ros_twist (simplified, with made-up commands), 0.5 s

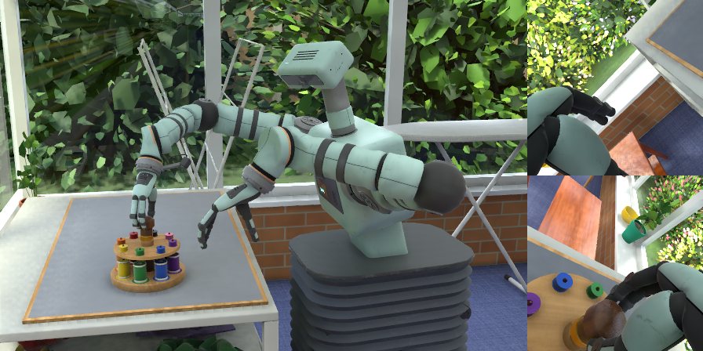R 592 34 151, 0 0 -100, 51 86 0, 32, tips 12 17 104, 20 62 105, 5 62 105. L 452 359 212, 0 0 -100, -100 0 0, 81, tips 13 10 103, 18 -89 104, 3 -90 105. Base. Camera 651 1472 634, -22 -94 -25, -97 23 0

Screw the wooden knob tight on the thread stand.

right_twist: {linear: {x: -0.001, y: 0.000, z: -0.001}, angular: {x: -0.01, y: 0.00, z: -1.97}}
right_gripper: {position: 0.017}
right_thumb: {thumb_x: -0.001, thumb_y: -0.014, thumb_z: 0.007}
right_index: {index_x: 0.002, index_y: 0.007, index_z: 0.002}
right_middle: {middle_x: 0.000, middle_y: 0.005, middle_z: 0.003}
left_twist: {linear: {x: 0.000, y: 0.001, z: 0.000}, angular: {x: 0.00, y: 0.00, z: 0.00}}
left_gripper: {position: 0.081}
left_thumb: {thumb_x: 0.000, thumb_y: 0.000, thumb_z: 0.000}
left_index: {index_x: 0.000, index_y: 0.000, index_z: 0.000}
left_middle: {middle_x: 0.000, middle_y: 0.000, middle_z: 0.000}
cmd_vel: {linear: {x: 0.000, y: 0.000}, angular: {z: 0.000}}
